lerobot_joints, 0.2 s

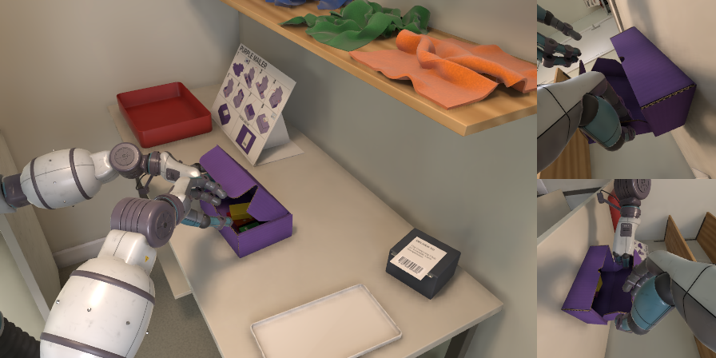R joints 9 25 -34 133 13 -47 -51, 503 20 166, 81 2 -59, 10 98 17, 50, tips 21 23 153, 30 93 155, 6 93 154. L joints -5 21 -2 117 69 -22 -133, 593 228 117, 97 15 -16, -16 99 -2, 0, tips 21 -38 152, 29 -55 152, 6 -56 152. Torso joints 548. Base. Camera 264 -706 779, 36 73 -58, 89 -45 -1
{"right_j1.pos": 8.7, "right_j2.pos": 24.7, "right_j3.pos": -34.0, "right_j4.pos": 133.1, "right_j5.pos": 13.0, "right_j6.pos": -46.5, "right_j7.pos": -50.9, "right_grip.pos": 42, "right_thumb_x.pos": 21.4, "right_thumb_y.pos": 22.6, "right_thumb_z.pos": 153.0, "right_index_x.pos": 29.6, "right_index_y.pos": 92.7, "right_index_z.pos": 154.7, "right_middle_x.pos": 5.8, "right_middle_y.pos": 92.8, "right_middle_z.pos": 154.5, "left_j1.pos": -5.2, "left_j2.pos": 21.2, "left_j3.pos": -2.0, "left_j4.pos": 117.0, "left_j5.pos": 69.5, "left_j6.pos": -22.4, "left_j7.pos": -132.9, "left_grip.pos": 0, "left_thumb_x.pos": 21.4, "left_thumb_y.pos": -37.9, "left_thumb_z.pos": 152.0, "left_index_x.pos": 29.1, "left_index_y.pos": -55.3, "left_index_z.pos": 152.1, "left_middle_x.pos": 6.0, "left_middle_y.pos": -55.8, "left_middle_z.pos": 151.8, "t1.pos": 548.4, "forward.pos": 0.0, "left.pos": 0.0, "turn_left.pos": 0.0}

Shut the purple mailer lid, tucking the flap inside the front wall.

{"right_j1.pos": 7.1, "right_j2.pos": 17.1, "right_j3.pos": -29.5, "right_j4.pos": 136.1, "right_j5.pos": 12.3, "right_j6.pos": -55.8, "right_j7.pos": -41.6, "right_grip.pos": 42, "right_thumb_x.pos": 21.3, "right_thumb_y.pos": 22.4, "right_thumb_z.pos": 153.0, "right_index_x.pos": 29.6, "right_index_y.pos": 92.9, "right_index_z.pos": 154.7, "right_middle_x.pos": 5.8, "right_middle_y.pos": 93.2, "right_middle_z.pos": 154.9, "left_j1.pos": -5.1, "left_j2.pos": 21.0, "left_j3.pos": -2.0, "left_j4.pos": 116.9, "left_j5.pos": 69.1, "left_j6.pos": -22.7, "left_j7.pos": -132.5, "left_grip.pos": 0, "left_thumb_x.pos": 26.5, "left_thumb_y.pos": -62.7, "left_thumb_z.pos": 143.9, "left_index_x.pos": 28.5, "left_index_y.pos": -40.3, "left_index_z.pos": 144.2, "left_middle_x.pos": 7.0, "left_middle_y.pos": -50.8, "left_middle_z.pos": 149.4, "t1.pos": 548.2, "forward.pos": 0.0, "left.pos": 0.0, "turn_left.pos": 0.0}
